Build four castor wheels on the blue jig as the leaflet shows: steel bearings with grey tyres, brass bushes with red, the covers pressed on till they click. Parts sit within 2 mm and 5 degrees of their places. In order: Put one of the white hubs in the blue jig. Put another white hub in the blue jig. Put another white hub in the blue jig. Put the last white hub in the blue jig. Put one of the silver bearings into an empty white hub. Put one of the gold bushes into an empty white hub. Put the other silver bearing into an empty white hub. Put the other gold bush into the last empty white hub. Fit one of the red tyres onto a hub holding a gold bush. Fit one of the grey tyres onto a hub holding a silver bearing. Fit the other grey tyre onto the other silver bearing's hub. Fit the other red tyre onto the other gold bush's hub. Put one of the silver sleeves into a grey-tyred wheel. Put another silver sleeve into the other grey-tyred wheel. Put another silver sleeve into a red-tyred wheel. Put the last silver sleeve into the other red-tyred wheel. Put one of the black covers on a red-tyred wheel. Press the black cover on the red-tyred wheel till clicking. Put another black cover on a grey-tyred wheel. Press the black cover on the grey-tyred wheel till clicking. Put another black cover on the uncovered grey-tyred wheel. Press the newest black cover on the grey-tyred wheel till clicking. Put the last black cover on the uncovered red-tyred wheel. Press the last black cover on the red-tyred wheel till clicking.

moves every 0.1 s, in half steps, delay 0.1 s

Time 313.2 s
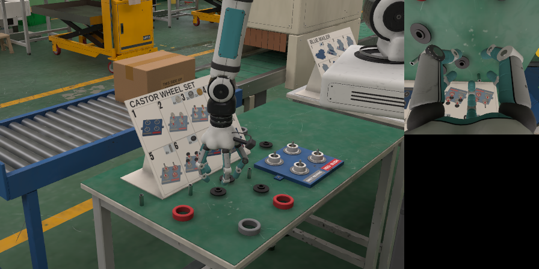C522 R511653556501600500400501507069t500457647i540487646m525535647r475534647l460487647e537492553

R423508439
R430516447
R443526456
R463530472
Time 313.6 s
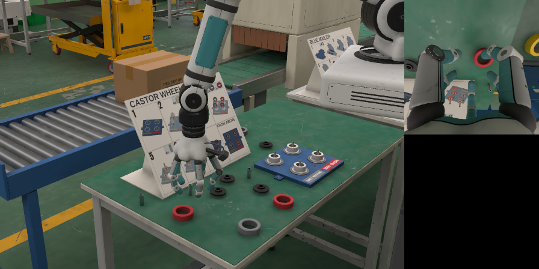C522 R493655542501600500400501507069t500457647i540487646m525535647r475535647l460487647e533498544

R483528486
R495516496
hold
hold
